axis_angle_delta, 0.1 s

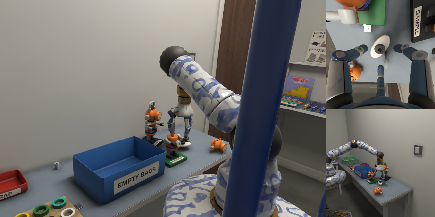R 597 -160 881, -1 -1 -100, 98 -17 -1, 68, tips 0 -42 147, 37 21 146, -36 21 147. Base. Camera -282 422 1305, 85 -45 -28, -46 -89 6

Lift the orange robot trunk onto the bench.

position: -1.5 2.1 4.4; rotation: -0.05 0.30 0.95 6.8; gripper: 6.0; thumb: 0.0 0.3 0.0; index: -0.3 -0.1 0.0; middle: 0.3 -0.1 0.0
base: 0.0 0.0 0.0
